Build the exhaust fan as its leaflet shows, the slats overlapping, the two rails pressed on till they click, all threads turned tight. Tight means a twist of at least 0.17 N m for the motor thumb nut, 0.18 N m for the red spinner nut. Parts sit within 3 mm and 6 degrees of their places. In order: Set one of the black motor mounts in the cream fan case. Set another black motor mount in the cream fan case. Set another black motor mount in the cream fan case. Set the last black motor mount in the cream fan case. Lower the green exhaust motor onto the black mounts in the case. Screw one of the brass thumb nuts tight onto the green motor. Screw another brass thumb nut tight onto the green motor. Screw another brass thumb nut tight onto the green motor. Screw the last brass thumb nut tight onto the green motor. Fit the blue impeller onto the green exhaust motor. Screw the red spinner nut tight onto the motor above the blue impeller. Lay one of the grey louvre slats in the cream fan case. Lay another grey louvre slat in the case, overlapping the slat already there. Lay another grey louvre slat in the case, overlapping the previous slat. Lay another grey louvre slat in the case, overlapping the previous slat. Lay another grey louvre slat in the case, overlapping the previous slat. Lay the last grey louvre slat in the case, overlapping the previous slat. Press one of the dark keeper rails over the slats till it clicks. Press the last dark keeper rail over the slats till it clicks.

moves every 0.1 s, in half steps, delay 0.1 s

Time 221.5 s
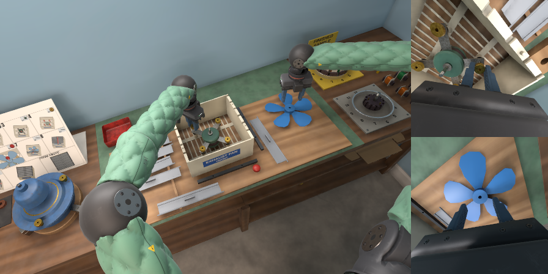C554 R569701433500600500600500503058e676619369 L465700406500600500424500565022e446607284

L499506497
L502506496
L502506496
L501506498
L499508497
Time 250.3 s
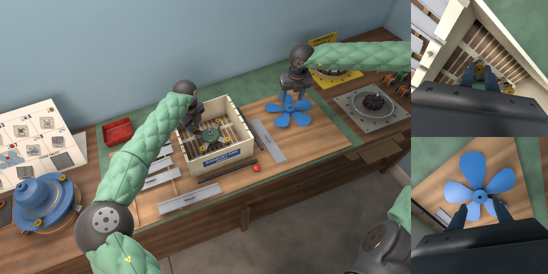C554 R569701433500600500600500503058e676619369 L465704405500600500570500572023e432627284

L499496497500536500500
L499496497500540500500
L499496497500564500500
L501496498502592501500
L501496498502604501500
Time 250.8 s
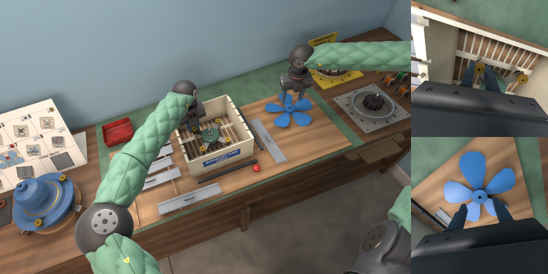C554 R569701433500600500600500503058e676619369 L465704405500600500595500530023e431629284

L501496498500604500500
L501496498500604500500
L501496498502594501500
L501496498502564501500
L500496496500536500500
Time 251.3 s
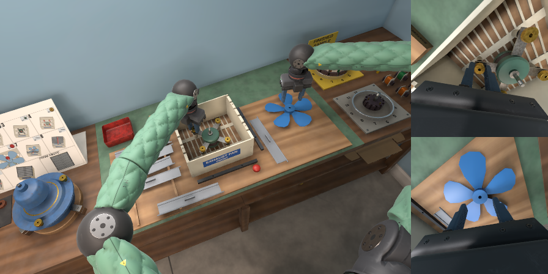C554 R569701433500600500600500503058e676619369 L465704405500600500582500443023e429635284

L502496496500522500500
L501496498500518500500
L501496498500518500500
L501496498500520500500
L501496498500534500500e511514509
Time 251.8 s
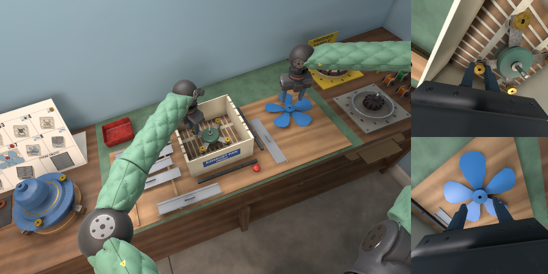C554 R569701433500600500600500503058e676619369 L465704405500600500568500427023e429637284

L502496496500550500500
L502496496500556500500
L502496496500552500500
L502496496500540500500
L502496496500528500500
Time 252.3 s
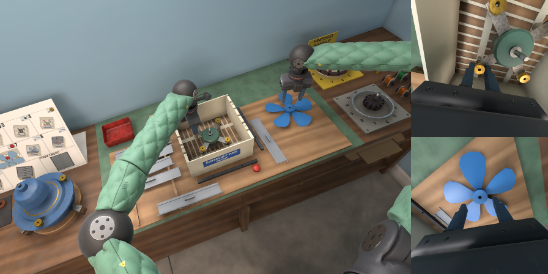C554 R569701433500600500600500503058e676619369 L465704405500600500531500405023e428638284

L502496496500520500500
L502496496500518500500
L502496496500518500500
L502496496500520500500
L502496496502534501500
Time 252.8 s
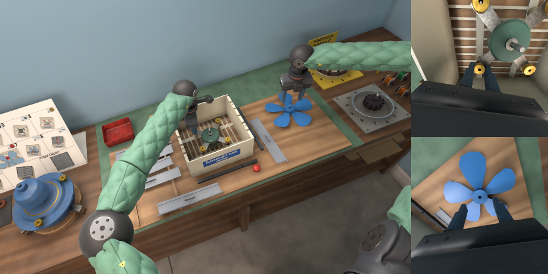C554 R569701433500600500600500503058e676619369 L465704405500600500511500401023e428639284

L502496496502548501500
L502496496500556500500
L502496496501554498500
R502496496 L502496496500498500500
hold
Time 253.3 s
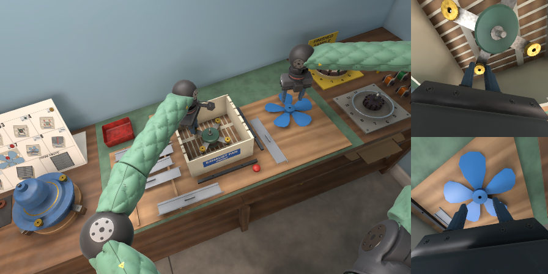C554 R569701433500600500600500503058e676619369 L465704405500600500471500404023e427641284

hold
hold
hold
L499496497500520500500
L499496497500540500500
L499496497500530500500
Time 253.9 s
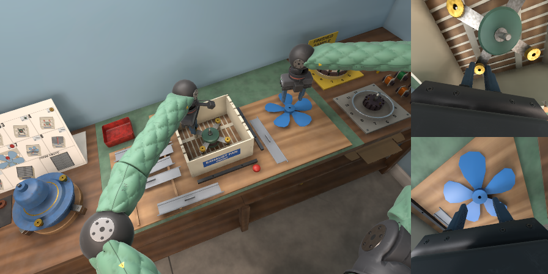C554 R569701433500600500600500503058e676619369 L465704405500600500476500403022e427641284

hold
hold
L500496496500518500500
L500496496502532501500
L502496496500524500500
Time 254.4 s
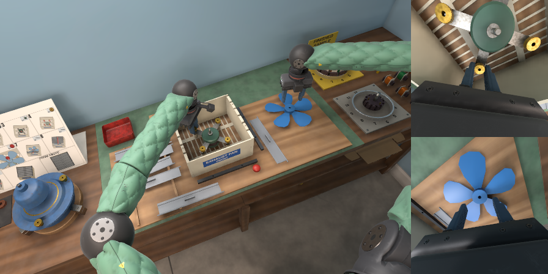C554 R569701433500600500600500503058e676619369 L465704406500600500459500409022e427642284

L502496496500508500500
hold
hold
L500496496500518500500
L500496496500530500500
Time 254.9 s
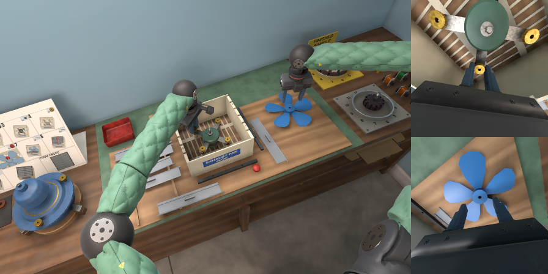C554 R569701433500600500600500503058e676619369 L465704406500600500449500414022e427643284

L500496496500524500500
hold
hold
L502496496500502500510
hold
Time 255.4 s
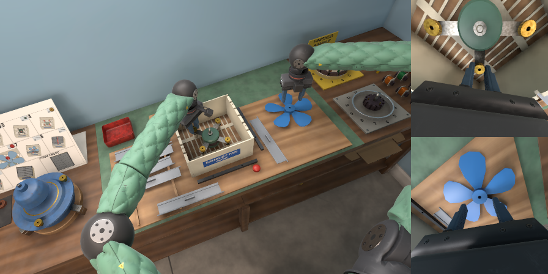C554 R569701433500600500600500503058e676619369 L465704406500600500439500421022e427643284

hold
hold
R501500498 L499494497
R502512496 L499482497
R503526495 L499462497
R503540495 L500430496
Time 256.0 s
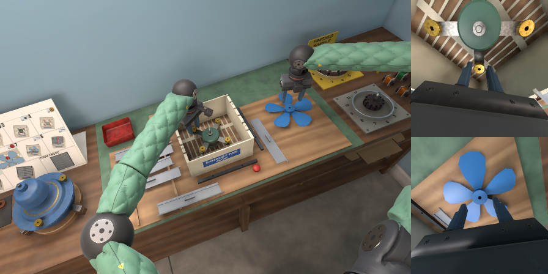C554 R569702433500600500600500503058e676620369 L465703405500600500438500422032e427642284

R500550496 L495406491500502500500
R500542496 L479404479500506500500
R502528496 L457420465500512500500
R499512497 L433450445500518500500
R499500497500502500477 L419484432500522500522e447498447
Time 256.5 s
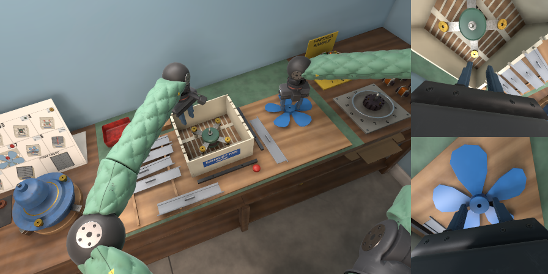C554 R569714433500600500600500503058e675624371 L460682402500600500434500425032e424632279

L408504427500524500500
L411512426500526500500
L411516426500526500500
L411518426500526500500
L411522426498524499500
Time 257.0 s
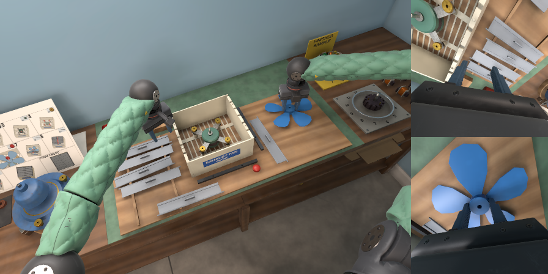C554 R569714433500600500600500502042e675624372 L437683383500600501419500442054e406633259

L412528429498524499500
R502498496502498501490 L423542438500522500500e463532450
L438558447499518502500e472534461
R501498498500500500500 L466556469499510502500
L486546487
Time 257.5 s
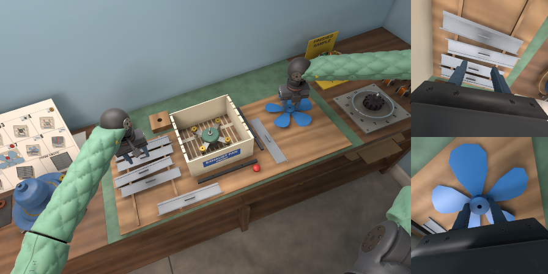C554 R569714433500600500600500503042e676624371 L415694366500600501408500460054e393640241

L497526497
hold
L501498498
hold
hold
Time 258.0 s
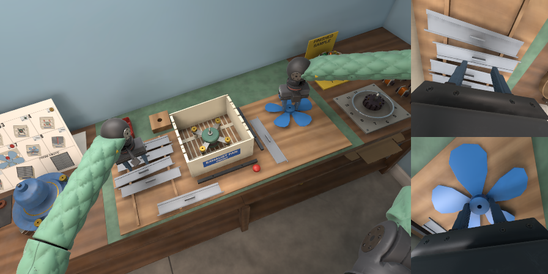C554 R569714433500600500600500503042e675624372 L413701365500600500408500461054e392644239

hold
R502480496
R500460496
R496428494
R492402494
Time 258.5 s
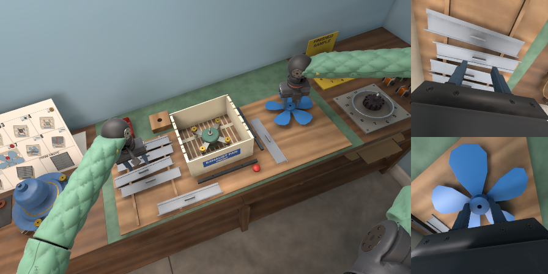C554 R569709433500600500600500503042e676623371 L413701365500600500408500461054e392644239

R479390488
R463390481
R442406473
R424420465e439458527
R409444458e422436526
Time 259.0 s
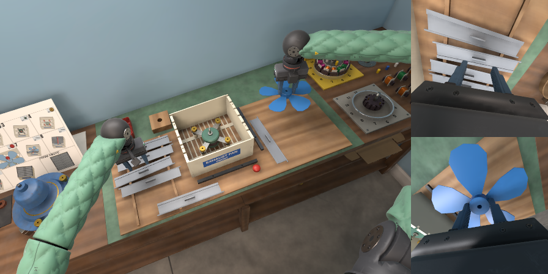C554 R558683429500600500600500503042e672615370 L413701365500600500408500461054e392644239

R400464454e409430526
R393480451e398430526
R390492452e390434524
R392498453e388442523
R390500452e382448523
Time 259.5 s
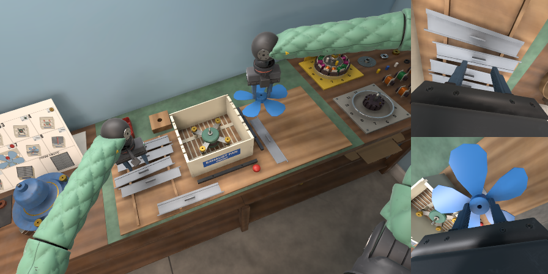C554 R531676417500600500600500503042e651597375 L413701365500600500408500461054e392644239

R392500453
R388502451
R390502452
R394502453
R399502456e391500522
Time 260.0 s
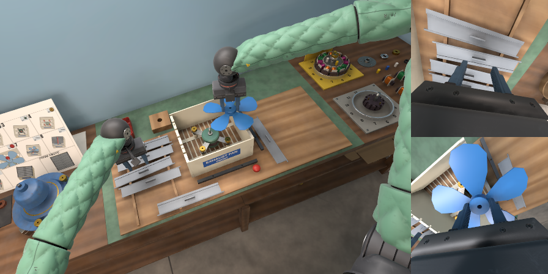C554 R501677405500600500600500503042e622583377 L413701365500600500408500461054e392644239

R408504460e408524533
R434508472e431536534
R460512482e452538533
R483514490e470532526
R495516496
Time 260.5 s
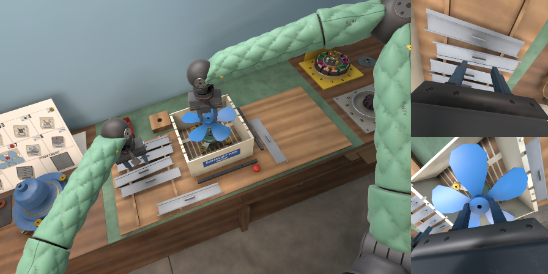C554 R482680398500600500600500503042e604586383 L413701365500600500408500461054e392643240

R502518496
R502516496
R501510498
R501504498
R501500498
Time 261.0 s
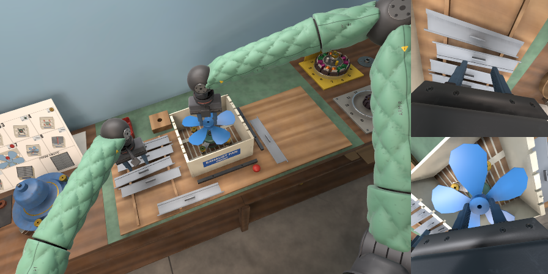C554 R482685398500600500600500503042e602588385 L413701365500600500408500461054e392643239

hold
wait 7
R499498497
R499500497
R501502498
R501504498
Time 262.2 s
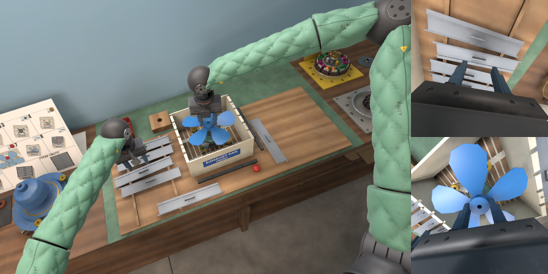C554 R482686398500600500600500503042e602588385 L413701365500600500408500461054e392643239

R501506498
R500506496
R500506496
R501508498
R501508498
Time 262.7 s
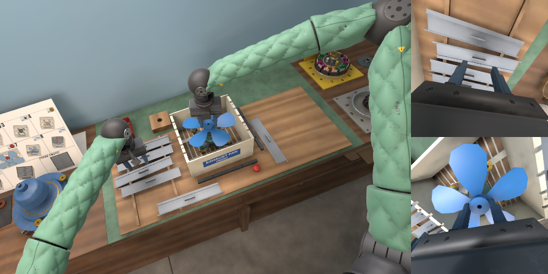C554 R482688398500600500600500503042e601589385 L413701365500600500408500461054e392643239

R501506498
R499504497
R499506497
R502506496
R502506496
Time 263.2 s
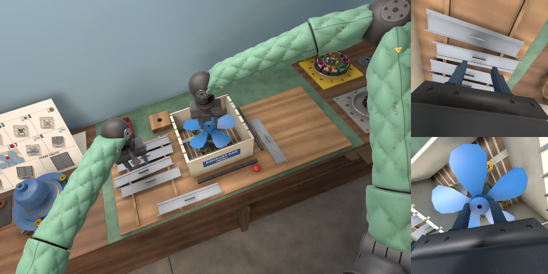C554 R482691398500600500600500503042e600590386 L413701365500600500408500461054e392643239

R501506498
R501506498
R499506497e482516511
R499506497
R501506498
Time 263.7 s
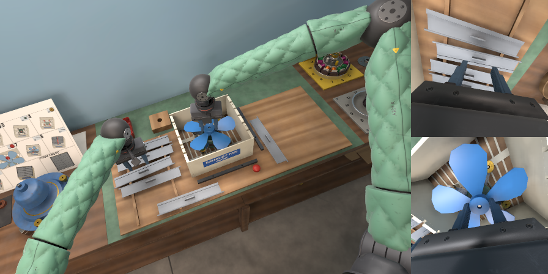C554 R482694398500600500600500503042e600591387 L413701365500600500408500461054e392643239

R501506498
R502506496
R500506496
R499506497
R501506498
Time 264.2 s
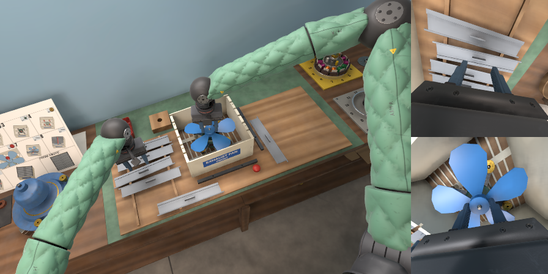C554 R482697398500600500600500503042e599592387 L413701365500600500408500461054e392643239

R501496498
hold
hold
hold
hold
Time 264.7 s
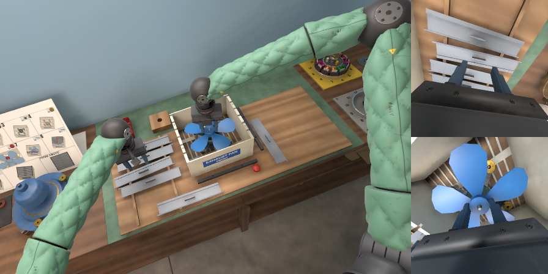C554 R482697398500600500600500503042e599592387 L413701365500600500408500461054e392643240

hold
R501496498500498500511
hold
hold
hold
hold
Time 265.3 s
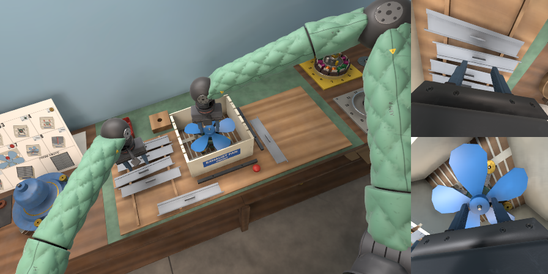C554 R482697398500600500600500504053e599592387 L413701365500600500408500461054e392643239

hold
R500488496
R500470496
R502456496
R505450494
R522452481501492498500
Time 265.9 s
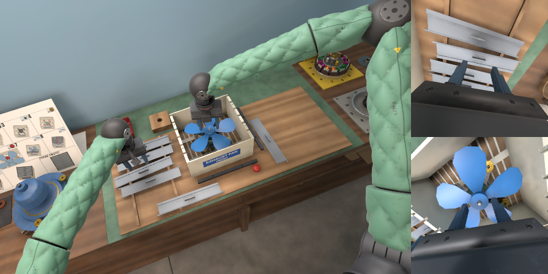C554 R482691398500600500600500504053e600590386 L413701365500600500408500461054e392643239

R545462464501482498500e538506500
R567472445500472500500e565516503
R586478432500464500500e581522500
R593484426500462500490e582526498
R596490421500460500500e587534498
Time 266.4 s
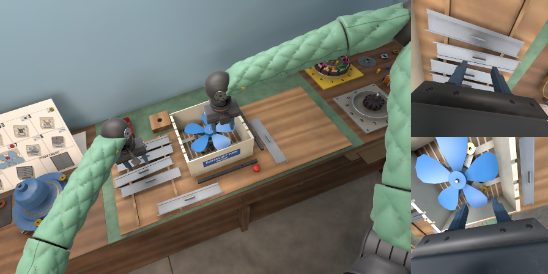C554 R498683385500600501596500526053e617590384 L413701365500600500408500461054e392643240

R593500422499460497500e581542500
R592518425499462497500e575554504
R580544436499468497500e559560510
R563570450498474499500
R541582464498482499500
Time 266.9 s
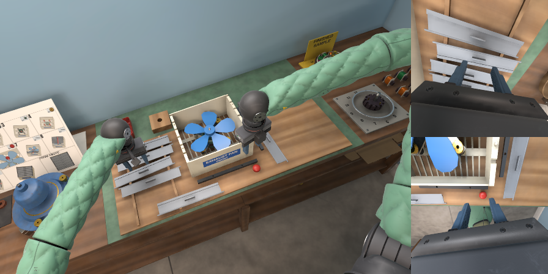C554 R521689366500600501582500557043e642603383 L413701365500600500408500461054e392644239

R518568484
R505544494
R500518496
hold
R502498496
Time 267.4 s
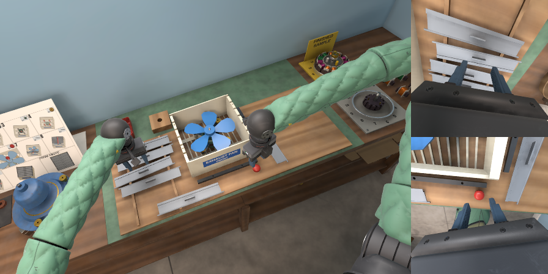C554 R525703363500600500579500561043e644610385 L413701365500600500408500461054e392644239

hold
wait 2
R501496498
R501498498
R501512498
R499528497
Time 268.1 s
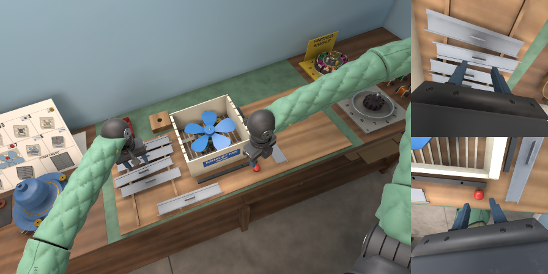C554 R525703363500600500579500561043e644610385 L413701365500600500408500461054e392644240

R498546499
R498554499e468514521
R501546498e472514518
R502530496e477506511
R502514496e483504508
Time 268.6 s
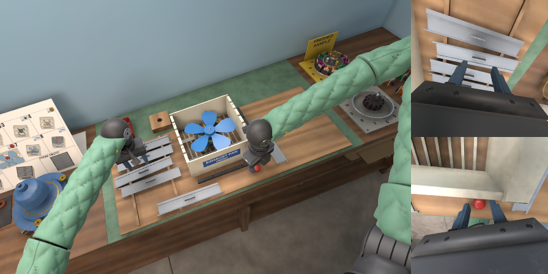C554 R525716364500600500579500561043e639612389 L413701365500600500408500461054e392643240

R501504498e484506506
hold
hold
R501496498500500500477
hold
hold
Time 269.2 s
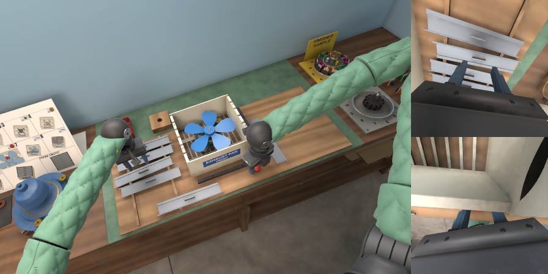C554 R525717364500600500579500561043e639613389 L413701365500600500408500461054e392644239

hold
hold
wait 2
R499498497502500501490
hold
hold
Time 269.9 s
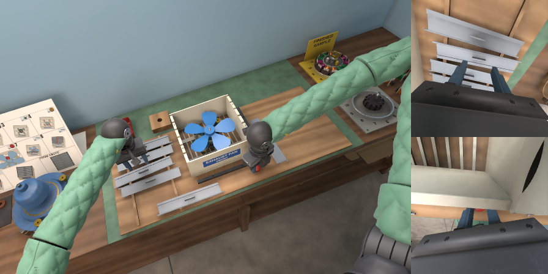C554 R525717364500600500579500561028e639613389 L413701365500600500408500461054e392644239

hold
R502498496500500500500
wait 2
R501480498
R501460498
R498430499500496500500
R496404500500490500500
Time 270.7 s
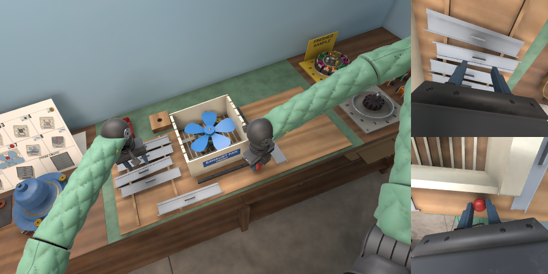C554 R525712364500600500579500561028e640612388 L413701365500600500408500461054e392644239

R487386505500476500500e508472484
R479386512501458498500e493474490
R467402524501436498500e477476498
R455418535500416500500e463478505
R450448537498404499500e449486514
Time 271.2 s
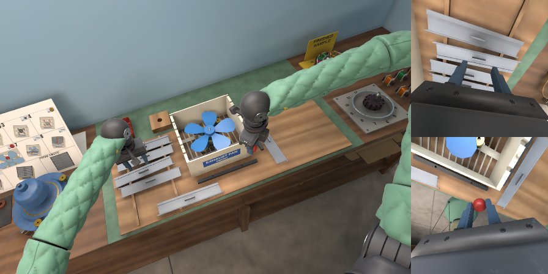C554 R519684368500600501549500587028e643606384 L413701365500600500408500461054e392644239

R448470538500398500500e442494520
R448488538500396500500e442502522
R449496538500398500500e441508523
R449500538500396500500e438510524
R450500537501398503500e443510522
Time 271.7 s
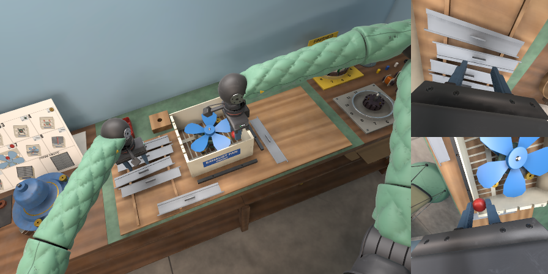C554 R505679379501600500458501591028e631605388 L413701365500600500408500461054e392644240

R448500536501398503500e442512522
R450500537500398500500e440514521
R449500538500400500500e438516520
R449500538500400500500e438516520
R451502535502402501500e441516519
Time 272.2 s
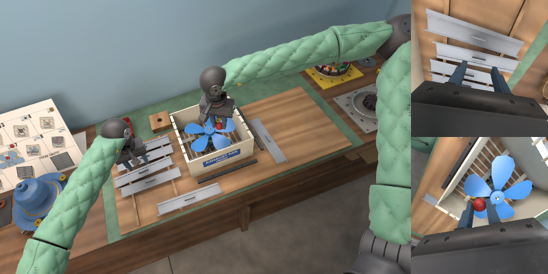C554 R491680390500600500402500517028e618607393 L413701365500600500408500461054e392644239

R457504531502414501500e447516515
R468506523500434500500e455516512
R481510513500456500500
R491512505502478501500
R498518499
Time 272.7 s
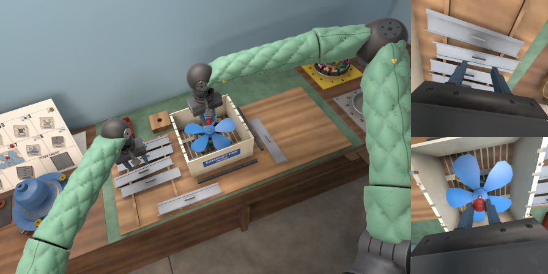C554 R482683398500600500410500457028e608611396 L413701365500600500408500461054e392643239

R499518497
R500516496
R502510496
R501504498
R501500498
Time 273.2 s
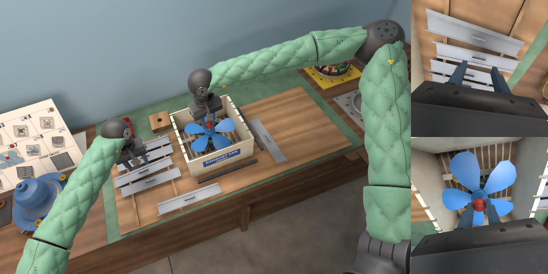C554 R482688398500600501410501456028e607612397 L413701365500600500408500461054e392643239

hold
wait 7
R500498496
R500500496e484498501
R500504496e483490499
R502506496e482486496
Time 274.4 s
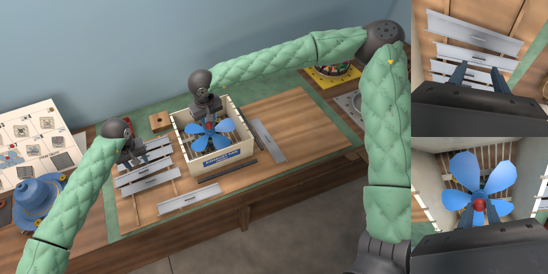C554 R482688398500600501410500456028e607611396 L413701365500600500408500461054e392643239

R501506498e481492498
R501506498e486500502
R501506498
R501506498
R501508498
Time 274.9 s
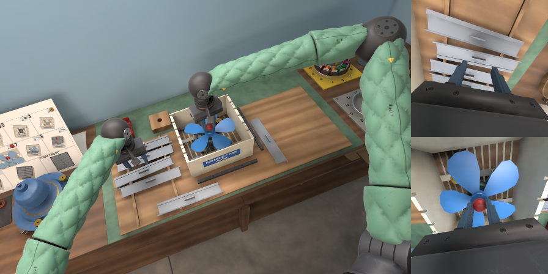C554 R482691397500600501410500456028e606609396 L413701365500600500408500461054e392643239

R501508498
R502506496
R501496498
hold
hold
hold
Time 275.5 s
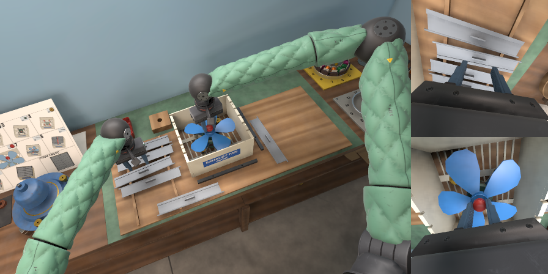C554 R482693398500600501410500456028e606609396 L413701365500600500408500461054e392643239

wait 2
R500496496500516500500
R500496496500536500500
R500496496500564500500
R502496496500590500500e480486495
R501496498500602500500
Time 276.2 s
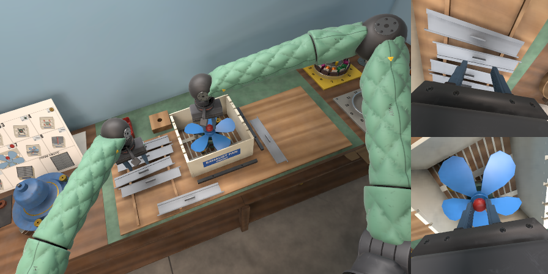C554 R482693398500600500400500491028e605607395 L413701365500600500408500461054e392643239

R502496496500602500500
R502496496500604500500e477478492
R502496496500604500500
R502496496502606501500
R502496496502604501500e475476488
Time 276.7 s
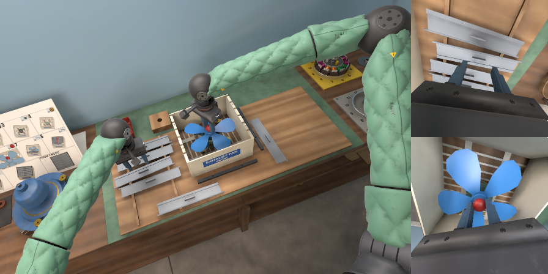C554 R482693398500600500436500577028e603599391 L413701365500600500408500461054e392643239

R502496496502604501500
R502496496500606500500
R502496496500604500500
R502496496503604499500e465466480
R502496496501604498500
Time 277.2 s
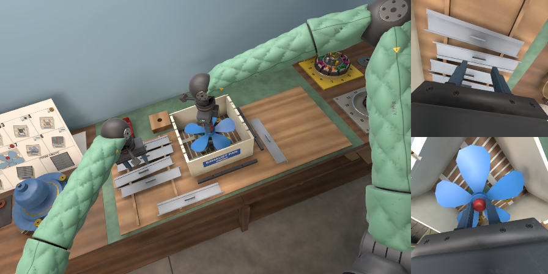C554 R482693398500600500528500596028e600590386 L413701365500600500408500461054e392643239

R502496496500606500500
R502496496501606498500
R502496496501602498500
R502494496500598500500e454464470
R502494496501598498500e466486487
